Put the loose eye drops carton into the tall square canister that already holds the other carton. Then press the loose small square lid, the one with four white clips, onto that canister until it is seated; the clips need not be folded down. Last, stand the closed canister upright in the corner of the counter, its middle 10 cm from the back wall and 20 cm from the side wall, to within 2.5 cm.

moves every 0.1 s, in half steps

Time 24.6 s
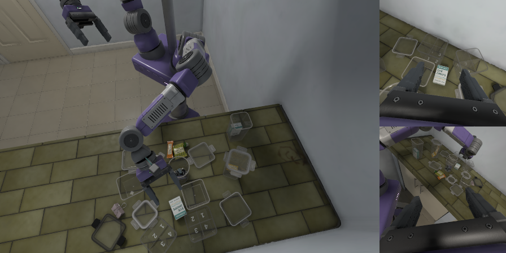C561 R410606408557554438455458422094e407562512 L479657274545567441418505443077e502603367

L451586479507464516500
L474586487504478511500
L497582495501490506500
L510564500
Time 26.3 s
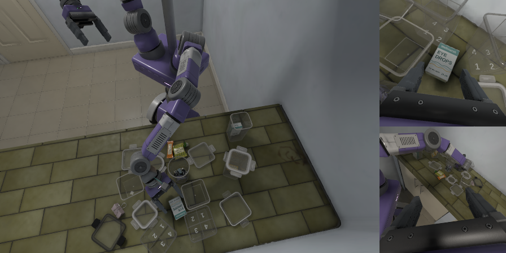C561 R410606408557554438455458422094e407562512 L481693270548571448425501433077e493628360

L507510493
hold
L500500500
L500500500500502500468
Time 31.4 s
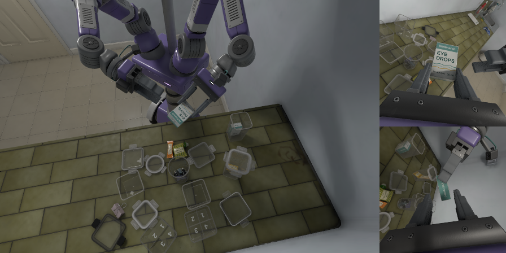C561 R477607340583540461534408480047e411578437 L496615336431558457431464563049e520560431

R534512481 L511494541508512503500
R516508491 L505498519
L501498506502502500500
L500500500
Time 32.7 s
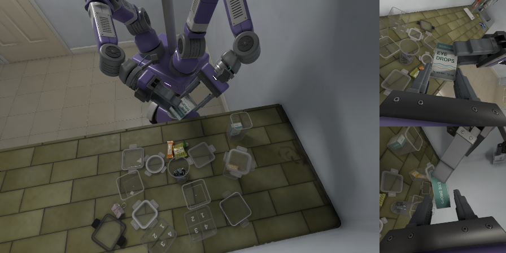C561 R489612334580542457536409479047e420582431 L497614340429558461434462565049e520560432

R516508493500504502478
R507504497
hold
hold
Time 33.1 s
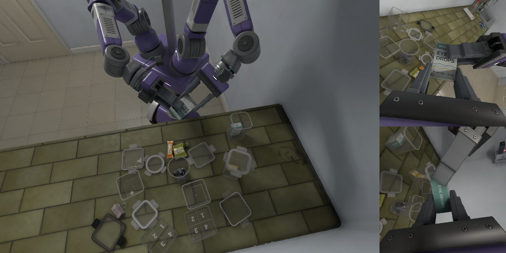C561 R491613334579542456537409479031e421582431 L497614340428558461434462565049e520560432

R498498500
hold
R498498500498500500493 L500500500500500500515
hold
hold
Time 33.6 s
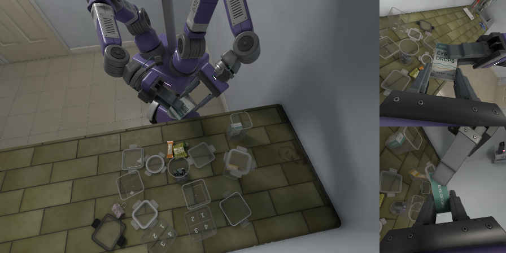C561 R491613334579542456537409479031e421582431 L497614340428558461434462565049e520560432

R500500500
hold
hold
R498500500504502499500 L505498505497504495500
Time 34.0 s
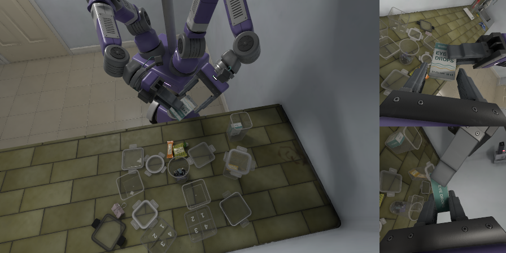C561 R491613334579542455537409480027e421582431 L497614340428558461434462565064e520560432

R493500503513506496500 L514492515490510488500
R489498506524510492500 L520482524481518482500
R486496510535514488500 L523474528472526475500
R482496509541518487500 L517472521466534472500
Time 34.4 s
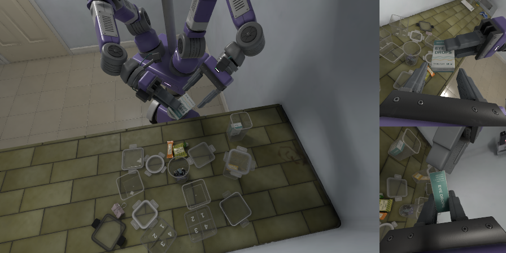C561 R488613335578545457530412463027e422581432 L500611344431562462439479576064e519559436

R482498509545520486500 L501476506464542473500
R482498511545520486500 L486480498463546479500
R480498511545520486500 L481482493464548484500
R482496511543520485500 L481484495465548490500
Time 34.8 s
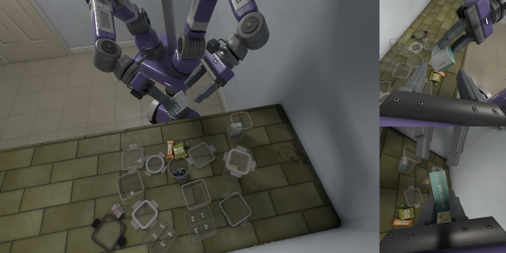C561 R484612337577550461513427433027e423579433 L499606344430564467466511593064e521559435

R484496511541520487500 L483486495468546495500
R488498510535516488500 L483490495474540499500
R489498506528512491500 L481494493479532502500
R489498504524510492500 L477500492483526503485
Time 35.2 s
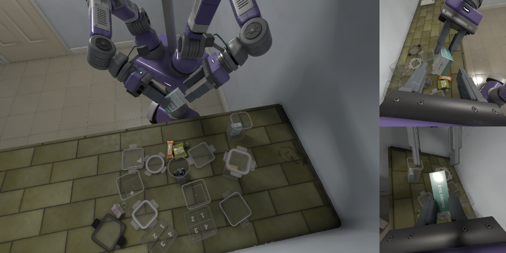C561 R481612339577553465498447415028e423579433 L495604343423559477495530595064e522561429

R491498505519510493500 L473506493487524504500
R495498505517508495500 L471506493489522504500
R495498505515506495500 L475506494491516505500
R495500503509504495500 L482506497493510503476
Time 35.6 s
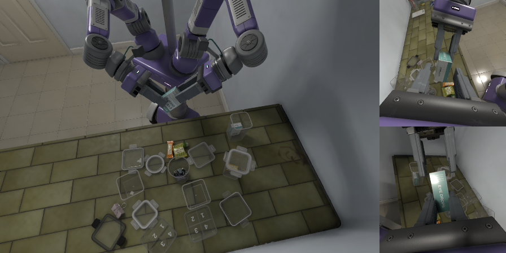C561 R480611340578554468491459409028e423579433 L490605342418555484508539592049e523562424

R498500502504502499500
hold
hold
R500500498500500500515
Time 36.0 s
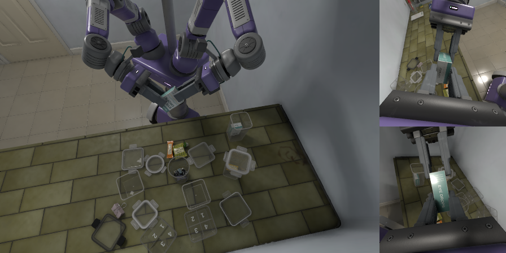C561 R480611340578554468490461409027e423579433 L489605342418555485510540591027e523562423

hold
R500500500
hold
hold
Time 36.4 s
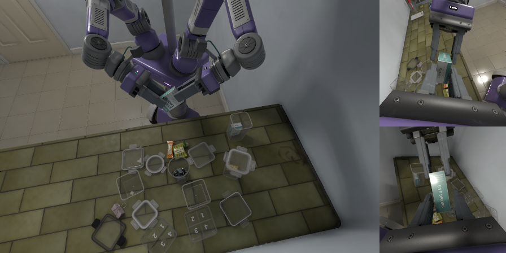C561 R480611340578554468490461409043e423579433 L489605342418555485510540591028e523562423

hold
R489494504500500500523 L511506496
R469480513 L534516492501498496500
R443468525500504498500 L566528493500488488500
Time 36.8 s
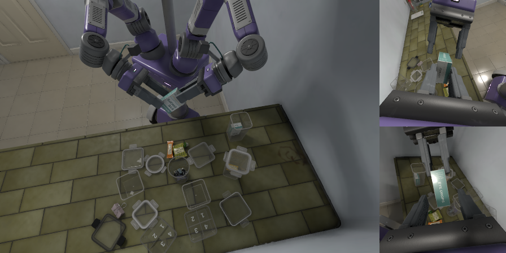C561 R477609341578554468490460409066e422578434 L492607341418556485510540591028e523562422

R418468543503514492500e458454564 L599532501501476474500
R403478558507524485500 L620534511501468462500
R401500568510536479500 L626538514504464454500
R402518572513544474500 L620548511509466451500
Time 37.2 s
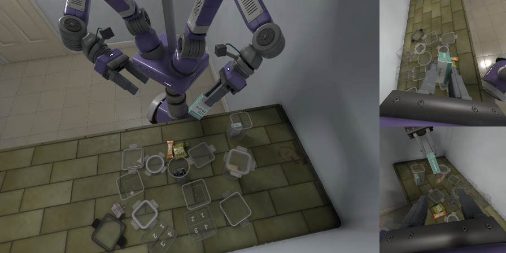C561 R458605352577548457471466411066e411568452 L515614342439574470500537593028e523561428

R402528572515546472500 L614556510515468450500
R400528574515546472500 L610560511519470449500
R402528572515546474500 L603562512525472450500
R409526567514542476500 L593562514528474456500
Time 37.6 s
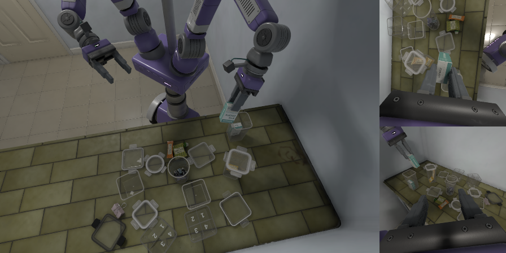C561 R437610368566538436436484425066e402562475 L538627345477593472491526596028e522561428

R423524558512536478500 L577556513527478464500
R438520544509528483500 L559548510523484472500
R458514531506520489500 L541532507516488480500
R473508518505512493500 L526518504510492488500
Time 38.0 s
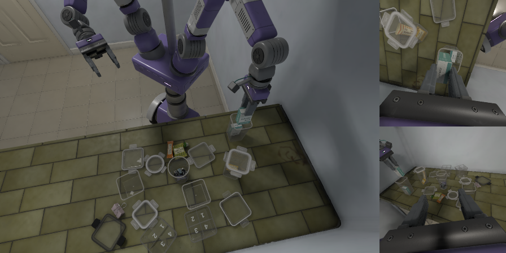C561 R423614378556534424420498440066e400561489 L552637347500599487482513598028e524562422

R488502508 L512508502
hold
hold
L498500500
hold
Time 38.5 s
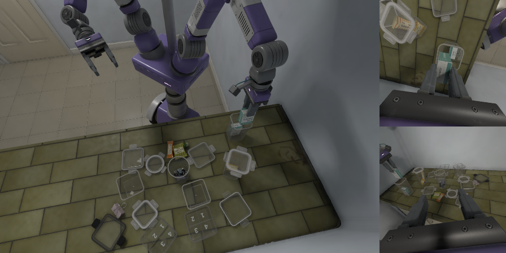C561 R421615379555535424419500442066e400561490 L553638347502599489481511598028e524563421

hold
L498502500
hold
hold
hold
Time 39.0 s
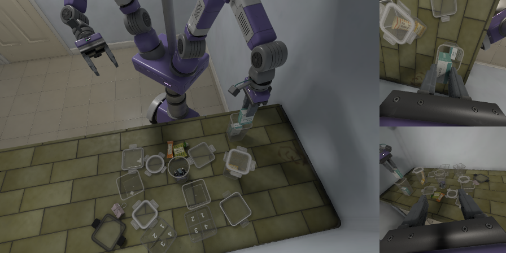C561 R422615379555535424419500442066e400561490 L553638347502599489481511598028e524563421

L500522502499500504500
L500546502499500508500
L500560502
L500564500499502504500
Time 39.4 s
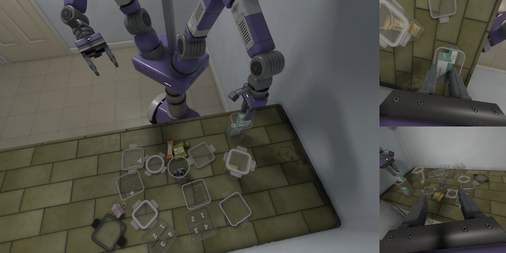C561 R422615379555535424419500442066e400561490 L553648347498599488481511598028e525564419

L500564502
L500562502
L500554500
L500546500
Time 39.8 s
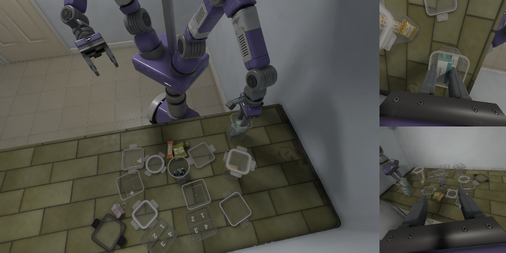C561 R422615379555535424419500442066e400561490 L553660347498599488481511598028e527566415

L500538500
L500536500
L500536500
L500536500
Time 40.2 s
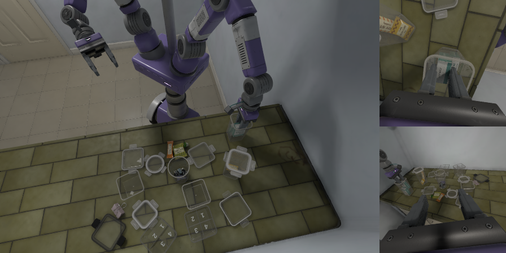C561 R422615379555535424419500442066e400561490 L553668347498599488481511598028e528568411

L500536500
L500536500
L500532502
L500526500
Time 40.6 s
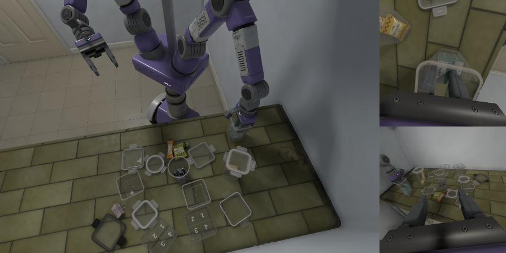C561 R422615379555535424419500442066e400561490 L553675347498599488481511598028e529570408

L500514500
L500504500500500500504
L500500500
hold
hold
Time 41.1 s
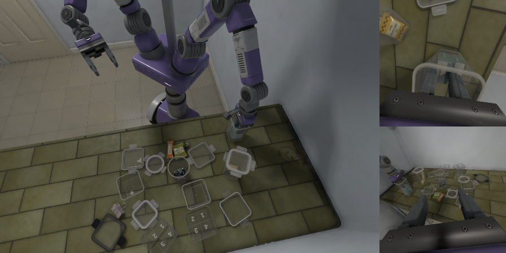C561 R422615379555535424419500442066e400561490 L553677347498599488481511598028e529570406

hold
hold
hold
hold
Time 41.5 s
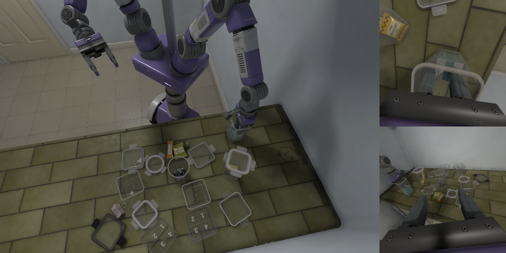C561 R422615379555535424419500442066e400561490 L553677347498599488481511598032e529570406

hold
hold
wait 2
L502500500
hold
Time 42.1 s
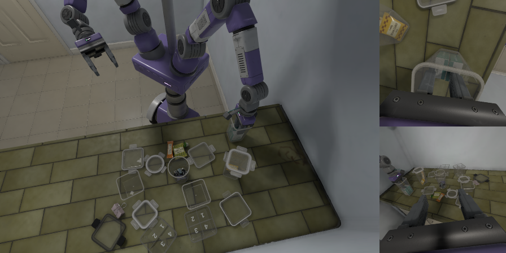C561 R422615379555535424419500442066e400561490 L553677347498599488481511598032e529570406

hold
hold
L500472502
L497440504500500500540
R500500502 L494406499498498502540
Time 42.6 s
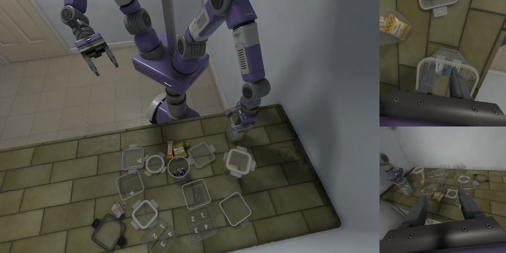C561 R422615379555535424419500442066e400561490 L553671348498599488481511598032e528568410

L488390486495496507540
L475400447488492520540
L460422406482486531540
L447438383477484539540
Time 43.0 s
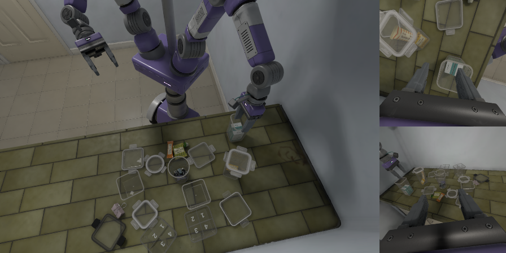C561 R421615379555534424419500442066e400561490 L548650338486597479473516595065e527566413

L442446378475482538529e516524456
L433456383477484537500
L422468389482486533500
L407482394485488528500
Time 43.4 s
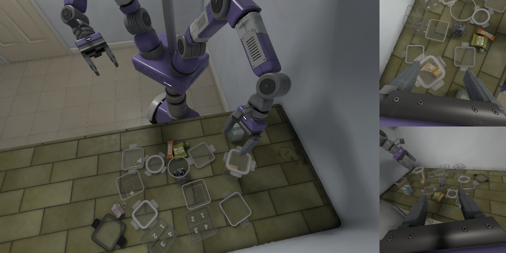C561 R422615379555534424419500442066e400561490 L533640313465586463458521588094e529572403

L402492400488488524500
L396502411490490521500
L390512418493490517500
L387522428498490512500
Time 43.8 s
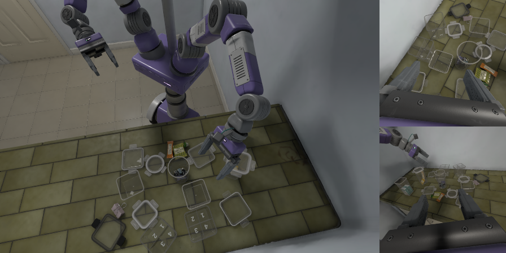C561 R422615379555535424419500442066e400561490 L512640294455577454448519583094e526578393

L386530433503488509500
L384536441507486507500
L385542448509484506500
L384548453510484502500
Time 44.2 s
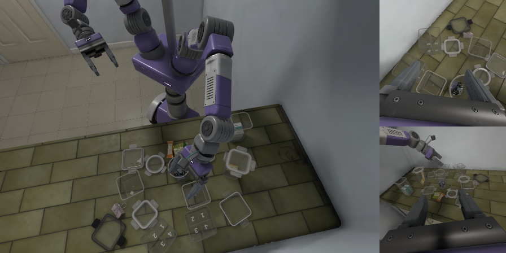C561 R422615379555535424419500442066e400561490 L487647281455576454439512579094e516585381

L386552458512484500500
L385552462514484500500
L387554462514484500500
L397562464514484498500
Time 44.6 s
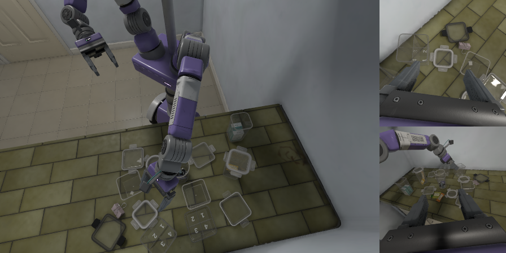C561 R422615379555535424419500442066e400561490 L463658272460581457431504572094e499597370

L412570467513486498500
L448574473508490499500
L483574479
L505560485
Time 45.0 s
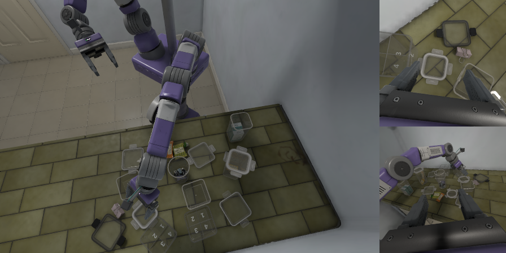C561 R421615379555535424419500442066e400561490 L450674267464584460426500567094e487617363

L506542491
L505520497
L502506498
hold
